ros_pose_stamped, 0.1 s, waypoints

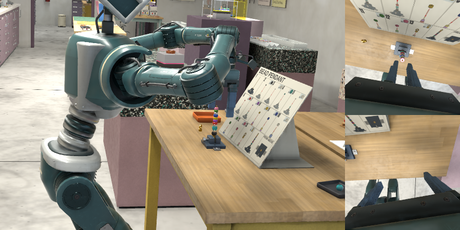R 297 -301 1054, 0 -1 -100, 0 -100 1, 110. L 423 -24 1032, 0 0 -100, -17 -99 0, 24. Base. Camera -395 -1645 1383, 36 90 -23, 93 -36 6
right_pose: {position: {x: 0.2971, y: -0.3006, z: 1.0543}, orientation: {x: 1.000, y: 0.000, z: -0.002, w: 0.003}}
right_gripper: {position: 0.1100}
left_pose: {position: {x: 0.4227, y: -0.0237, z: 1.0324}, orientation: {x: 0.996, y: -0.086, z: 0.000, w: 0.001}}
left_gripper: {position: 0.0236}
base: {forward: 0.0000, left: 0.0000, turn_left: 0.000}

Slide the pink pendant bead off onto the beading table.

right_pose: {position: {x: 0.2977, y: -0.3004, z: 1.0542}, orientation: {x: 1.000, y: 0.000, z: 0.000, w: 0.000}}
left_pose: {position: {x: 0.4229, y: -0.0235, z: 1.0102}, orientation: {x: 0.997, y: -0.079, z: 0.000, w: 0.001}}
base: {forward: -0.0001, left: 0.0000, turn_left: 0.000}
